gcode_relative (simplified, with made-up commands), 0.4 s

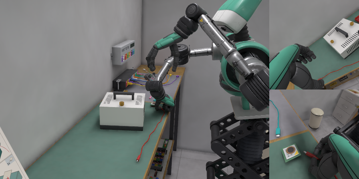R 418 -19 -5, 25 -31 -92, -78 -63 -1, 0, tips 18 35 105, 19 56 107, 6 44 68, -9 40 60, -20 39 54. L 373 332 308, 0 0 -100, -100 0 0, 61, tips 15 -9 125, 21 -85 126, 4 -85 125, -12 -86 122, -27 -87 110. Base. Camera 247 1326 538, 22 -93 -30, -97 -23 1

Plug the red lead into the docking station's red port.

T1 G91 G1 X0.3 Y-0.7 Z1.6
T1 M100 (thumb) 0.5 3.4 -1.5
T1 M100 (index) 0.8 -2.4 -0.9
T1 M100 (middle) 0.0 0.0 -2.3
T1 M100 (ring) -0.7 1.2 -2.2
T1 M100 (little) -0.6 1.2 -2.0
T2 G91 G1 X0.0 Y0.0 Z0.0 A0.0 B0.0 C0.0 S60.7
